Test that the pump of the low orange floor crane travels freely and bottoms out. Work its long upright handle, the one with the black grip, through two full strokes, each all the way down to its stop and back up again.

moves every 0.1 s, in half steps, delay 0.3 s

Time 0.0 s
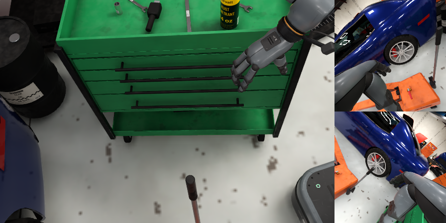C561 R539695379500600500404500472096t517487622i529606624m506607625r482607621e597677462 L552722255500600500596500529096t517513622i529394623m506393625r482393621e646724233

hold
R500500494499506502500t500506502i499494501m500494500r501494500
R501500486496512505500t500511502i499489501m500488500r501488500
R503502475494520510500t500512501i499489501m500488500r501488500
R502504468490530513500t500512500i499488500m500488500r501489500
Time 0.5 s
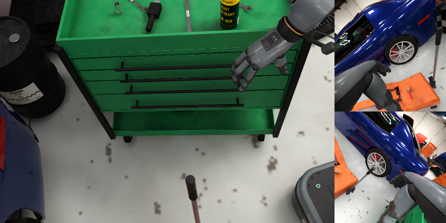C561 R539695378499600500403499474096t517488622i529604624m506606625r482605621e596677462 L552722255500600500596500529096t517513622i529394623m506393625r482393621e646724233

R500506463488534515500t500510500i499488500m500488500r501488500
R498508461487532516500t500507500i499495500m500493500r501494500
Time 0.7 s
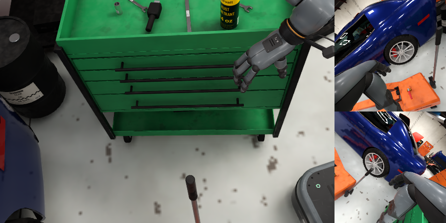C561 R539695376496600498402495481083t517497624i528596625m506597625r483596621e594678461 L552722255500600500596500529096t517513622i529394623m506393625r482393621e646724233

R497510460486530518500t500510500i500496500r501493500
R496512462486530518500t500502500i500498500m500498500r500498500
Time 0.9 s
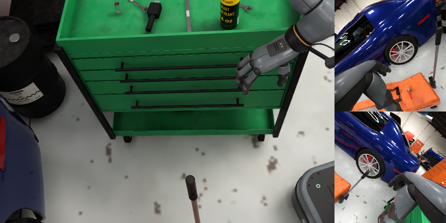C561 R539695373491599495401491491073t517502624i528591625m506592625r483592621e592678460 L552722255500600500596500529096t517513622i529394623m506393625r482393621e646724233

R494516461486530518500t500503500r500497500
R492518460484530519500t501514499i499491500m500494500
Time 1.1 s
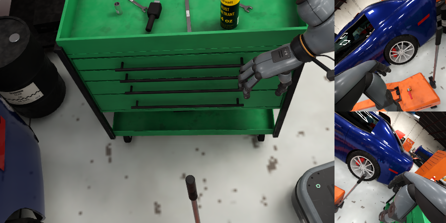C561 R538696368484598491401484503064t517507624i527586625m506587625r484587621e588680457 L552722255500600500596500529096t517513622i529394623m506393625r482393621e646724233

R490520461481528520500t500501500i500498500m500498500
R487522463481526520500t500508499i500495499m500496499e467500459
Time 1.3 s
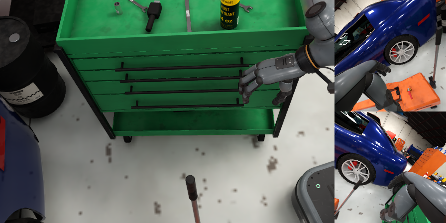C561 R537698364476596489404478516059t517510624i527585625m506586625r484584621e583681452 L552722255500600500596500529096t517513622i529394623m506393625r482393621e646724233

R484524464480524522500t499493500i500503500m500501500e472482461
R484526464480524522500m500501500e471484454
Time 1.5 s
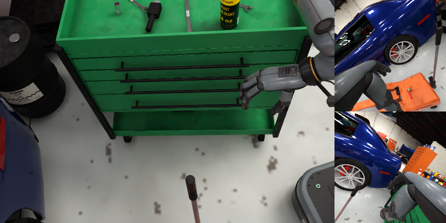C561 R536700359467593486408472528050t517516624i527580625m506583625r484584621e577683447 L552722255500600500596500529096t517513622i529394623m506393625r482393621e646724233

R482530465479522522500e473490455
R479532466476522523500e474494453
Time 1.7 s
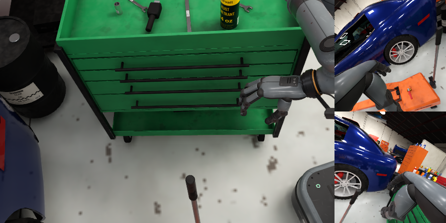C561 R533703354456588482416466542048t517516623i527579624m506582624r484584621e572683440 L552722255500600500596500529096t517513622i529394623m506393625r482393621e646724233

R478534468476520523500e475496449
R478534468476520523500e476494447
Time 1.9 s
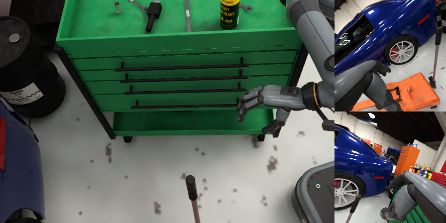C561 R532705351449584480421464549054t517512624i527582625m506583624r484584621e570682438 L552722255500600500596500529096t517513622i529394623m506393625r482393621e646725233

R476534469474518522500e478496446
R475536471474518522500e481498445
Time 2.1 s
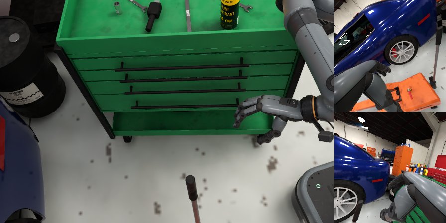C561 R528709346438575477431462561056t517511624i527582625m506583624r484584621e566681430 L552722255500600500596500529096t517513622i529394623m506393625r482393621e646724233

R474538473473518524500e482502443
R474536474473516524500e484502442
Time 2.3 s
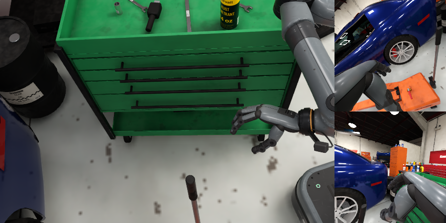C561 R525713343430567475439462569056t517511624i527582625m506583624r484584621e564681424 L552722255500600500596500529096t517513622i529394623m506393625r482393621e646724233

R475536477474514522500e488498439
R475538477474514522500e490502434
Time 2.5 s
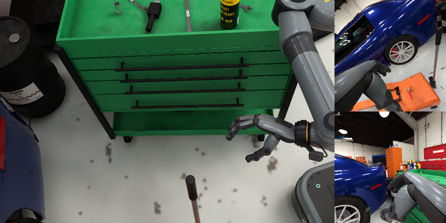C561 R522717339423558473447464577056t517510624i527582625m506583624r484584621e562681418 L552722255500600500596500529096t517513622i529394623m506393625r482393621e646725233

R475536477473516524500e494488424
R476534480473516524500e497488421
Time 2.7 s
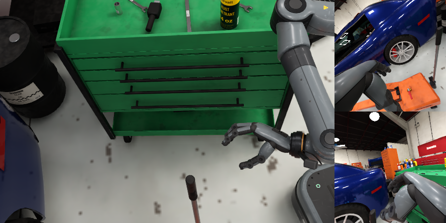C561 R519720337416548473454468583056t517510624i527582625m506583624r484584621e560681411 L552722255500600500596500529096t517513622i529394623m506393625r482393621e646724233

R477532482473514524500e502492425
R479534483473514524500e506500421
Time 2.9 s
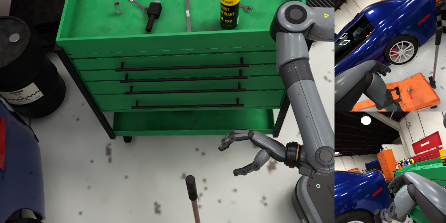C561 R516724334411537473462472588056t517510624i527582625m506583624r484584621e559680403 L552722255500600500596500529096t517513622i529394623m506393625r482393621e646725233

R481530484473514524500e509510424
R481530484474512526500e512520427
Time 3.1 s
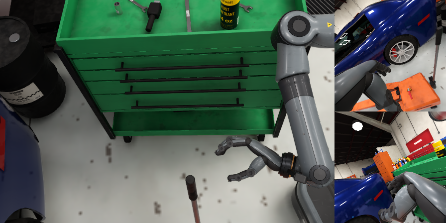C561 R514726333407528475468477592056t517510624i527582625m506583624r484584621e559679398 L552722255500600500596500529096t517513622i529394623m506393625r482393621e646724233

R483530484474512526500e516524433
R484528485475512525500e517530436
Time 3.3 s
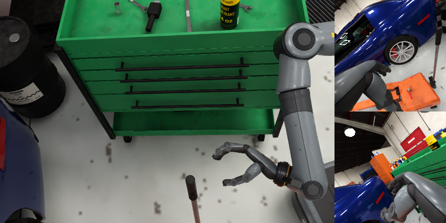C561 R511730330403514478476485596056t517510624i527582625m506583624r484584621e560680386 L552722255500600500596500529096t517513622i529394623m506393625r482393621e646725233

R486526486475512525500e521536442 Le500500500
R487524489476512527500e525538443
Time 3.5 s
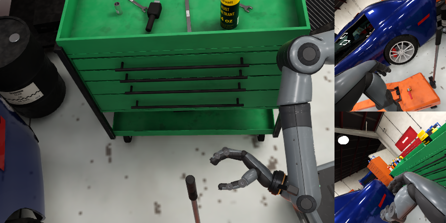C561 R508733329402501482482492598056t517510624i527582625m506583624r484584621e562683378 L552722255500600500596500529096t517513622i529394623m506393625r482393621e646724233

R489522489478512528500e530540441
R489520489478510528500e534544441
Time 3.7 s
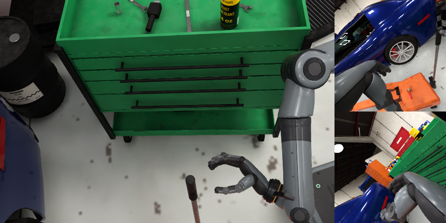C561 R507736327401490487487500599056t517510624i527582625m506583624r484584621e564687371 L552722255500600500596500529096t517513622i529394623m506393625r482393621e646724233

R491514490481508525500e534538451
R496510494486508520500e533530461
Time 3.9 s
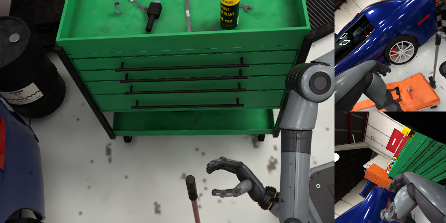C561 R505738326403478493491507599056t517510624i527582625m506583624r484584621e568692365 L552722255500600500596500529096t517513622i529394623m506393625r482393621e646725233

R499508497490504513500
R499502497496502505500
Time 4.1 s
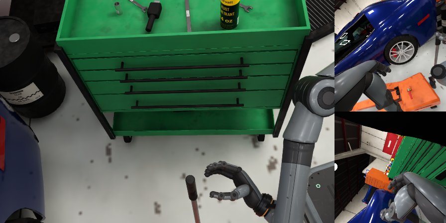C561 R504739325405468498493514599056t517510624i527582625m506583624r484584621e572696359 L552722255500600500596500529096t517513622i529394623m506393625r482393621e646724233

hold
hold
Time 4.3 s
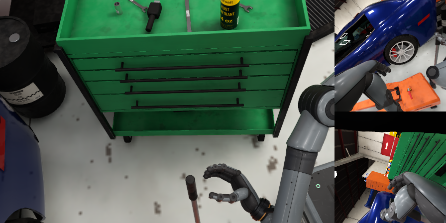C561 R505740325407462501494517598056t517510624i527582625m506583624r484584621e574699356 L552722255500600500596500529096t517513622i529394623m506393625r482393621e646724233

hold
R499504502 L500504500
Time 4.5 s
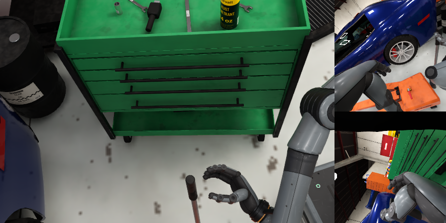C561 R504740325408462502494518598056t517510624i527582625m506583624r484584621e575699356 L552722255500600500596500529096t517513622i529394623m506393625r482393621e646724233

R499516502e499512502 L500516500e500516500
R500530500e498528499 L500532500e498534499
R501544498e500542500 L500544500e500546500
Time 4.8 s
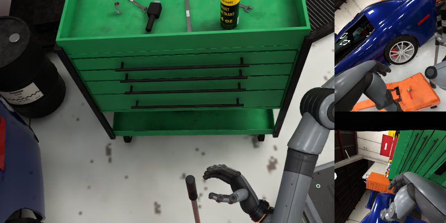C561 R504740325407462502495518598056t517510624i527582625m506583624r484584621e575700356 L552722255500600500596500529096t517513622i529394623m506393625r482393621e646725233

R500552500e503552499 L500552500e504548501
R500550500e503550499 L500550500e504544501
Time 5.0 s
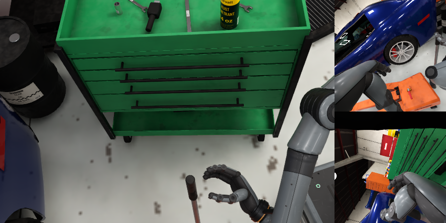C561 R504741325407462502495518598056t517510624i527582625m506583624r484584621e575701356 L552724255500600500596500529096t517513622i529394623m506393625r482393621e646726233

R500544500e503544499 L502544501e502542501
R500542500e500542500 L502542501e500542500
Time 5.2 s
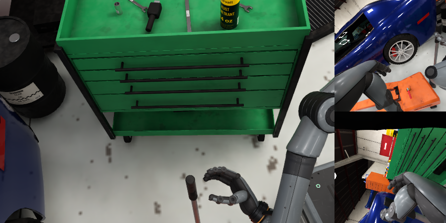C561 R504748325407462502495518598056t517510624i527582625m506583624r484584621e575709356 L552730255500600500596500529096t517513622i529394623m506393625r482393621e646734233

R500542500e499542502 L499542502e500542500
R500540500e499538502 L499540502e498540499
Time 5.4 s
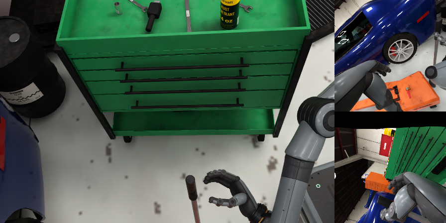C561 R504753325407462502494517598056t517510624i527582625m506583624r484584621e575714355 L552736255500600500596500529096t517513622i529394623m506393625r482393621e646738233

R500538500e497536501 L500536500e498540499
R500528500e494528504 L500528500e494538500
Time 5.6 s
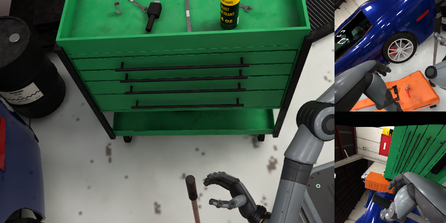C561 R504757325407462501494518598056t517510624i527582625m506583624r484584621e575716355 L552739255500600500596500529096t517513622i529394623m506393625r482393621e647741233

R500514500 L500516500e494522500
hold
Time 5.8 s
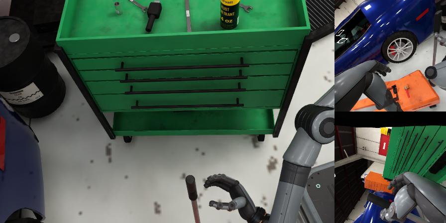C561 R504763325407462501494517598056t517510624i527582625m506583624r484584621e575723356 L552745255500600500596500529096t517513622i529394623m506393625r482393621e646747233

hold
hold
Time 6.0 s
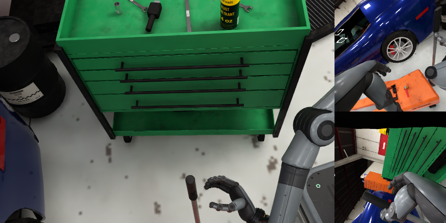C561 R504765325407462501494518598056t517510624i527582625m506583624r484584621e574725356 L552748255500600500596500529096t517513622i529394623m506393625r482393621e645750233

hold
R476490506t500502500i500499500m500499500r500499500e502492494 L500500500
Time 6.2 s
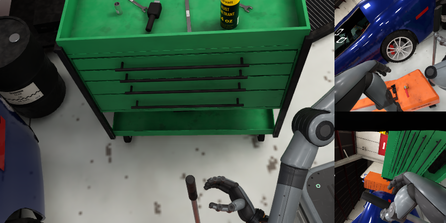C561 R504765325407462502495518598056t517510624i527582625m506583624r484584621e574725356 L552748255500600500596500529096t517513622i529394623m506393625r482393621e645750233

R451476509t500506500i500495500m500495500r500495500e500492494
R444470506e499498497
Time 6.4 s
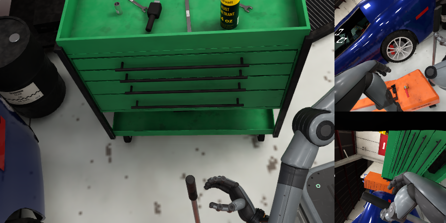C561 R504765325407462502495518598056t517510624i527582625m506583624r484584621e574725356 L552748255500600500596500529096t517513622i529394623m506393625r482393621e646750233

R447476505i500495500m500495500r500495500e501504498
R462484502t500504500i499495500m500495500r500495500
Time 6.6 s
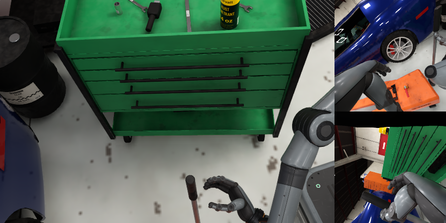C561 R501764325408462502494517598055t517511624i527582625m506583624r484583621e575724355 L552748255500600500596500529096t517513622i529394623m506393625r482393621e646750233

R478490502t500504500i499495500m500495500r500495500
R491496501i499494500m500495500r500495500
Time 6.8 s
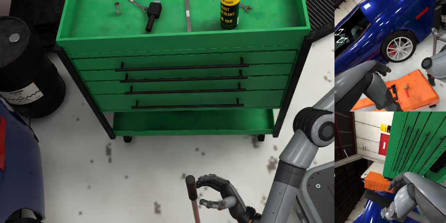C561 R495761326408462502495518598047t517515624i526578625m506579625r485579621e575724355 L552748255500600500596500529096t517513622i529394623m506393625r482393621e646750233

Rt500504500i499494500m500495500r500495500
Rt500504500i499494500m500495500r500495500
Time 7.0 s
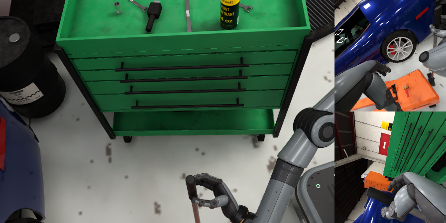C561 R491759326407462502495518598044t517516624i526576625m506577624r485577621e575724355 L552748255500600500596500529096t517513622i529394623m506393625r482393621e646750233

Rt500504500i499494500m500495500r500495500
Rt500504500i499494500m500495500r500494500
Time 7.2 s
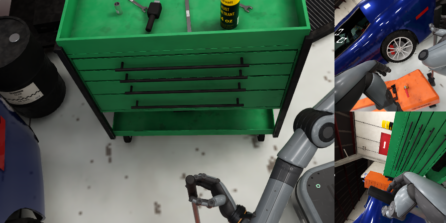C561 R490759326407462502495518598037t517519624i526572625m506573624r485574621e575724355 L552748255500600500596500529096t517513622i529394623m506393625r482393621e646750233

Rt500504500i500496500m500495500r501494500
Rt500505500i500499499m500495500r500494500
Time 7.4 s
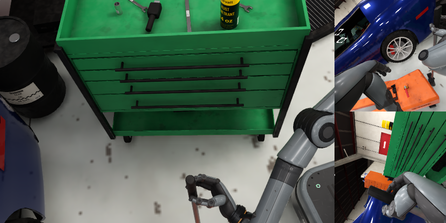C561 R490759326407462502494518598033t517521624i526569625m506571625r485571621e575724355 L552748255500600500596500529096t517513622i529394623m506393625r482393621e646750233

Rt500505500i500500499m500495500r501494500
Rt500501500i500497499m500499500r501494500
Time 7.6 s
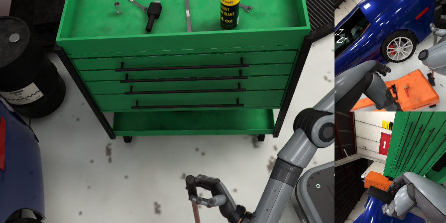C561 R490759326407462502495518598027t517524624i525566625m506567625r486567621e575724355 L552748255500600500596500529096t517513622i529394623m506393625r482393621e646750233

Rt501511497i499489498m500497498
Rt502523493i499483496m500494497r500496498
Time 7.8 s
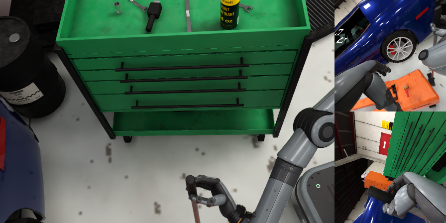C561 R490759326407462502495518598024t517525624i525566625m506565625r486563621e575724355 L552748255500600500596500529096t517513622i529394623m506393625r482393621e646750233

Rt504531488i498480493m500491496r500494498
R499500502
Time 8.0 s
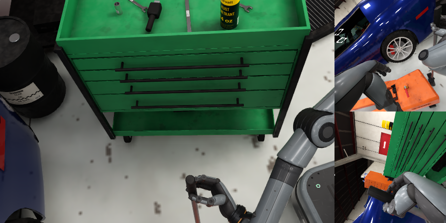C561 R490759326407462502495518598024t517525624i525566625m506565625r486561622e575724355 L552748255500600500596500529096t517513622i529394623m506393625r482393621e646750233

R500504517496500500500t504531489i498480493m500491497r500495498
R498508538492502499500t504531488
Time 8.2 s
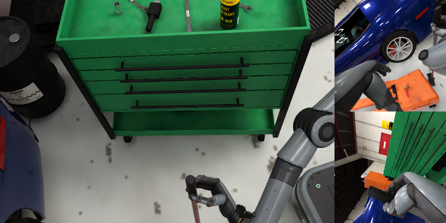C561 R490759327407462502495518598021t516527624i525564625m506564624r486560621e575724355 L552748256500600500596500529096t517513622i529394623m506393625r482393621e646750233

R494516564488502497500i499483494m500493498
R491522591484504498500
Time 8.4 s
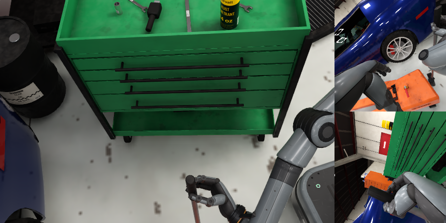C561 R490759327408462501494518598020t516525624i525562625m506562624r486559621e574724356 L552748255500600500596500529096t517513622i529394623m506393625r482393621e646750233

R490530610480504496500
R490536617480504496500
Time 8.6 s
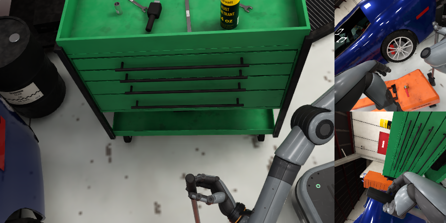C561 R490759329407462502494521598020t516524624i525561625m506561624r486558621e573722357 L553748254500600500595500530096t517513622i529394623m506393625r482393621e646750233

R490542617480506496500m500496498r500498499
R491546615478506496500
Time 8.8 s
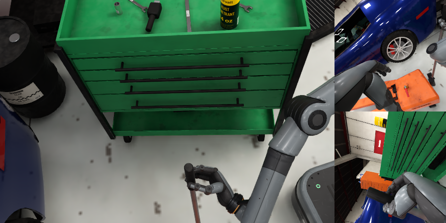C561 R489762342407463505494529596020t516524624i525561624m506560624r486558621e567717366 L552748255500600500596500529096t517513622i529394623m506393625r482393621e646750233

R490550610478504496500
R491554608478504496500
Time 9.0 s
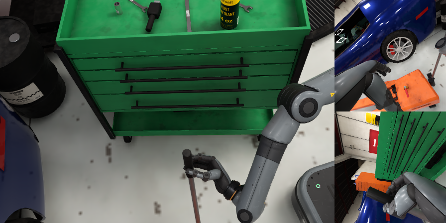C561 R488766353407464509495536593020t516524624i525561624m506560624r486558620e563715374 L552748255500600500596500529096t517513622i529394623m506393625r482393621e645750233

R491558608478506496500
R492562607480506496500
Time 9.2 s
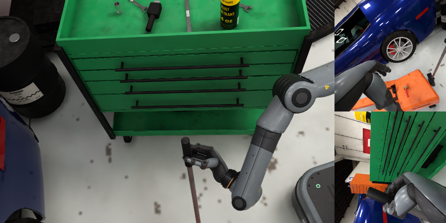C561 R487770361407466511495542591020t516524624i525561624m506560624r486558620e562715377 L552748255500600500596500529096t517513622i529394623m506393625r482393621e645750233

R493568605480504496500 L499500502
R493572605479504494500
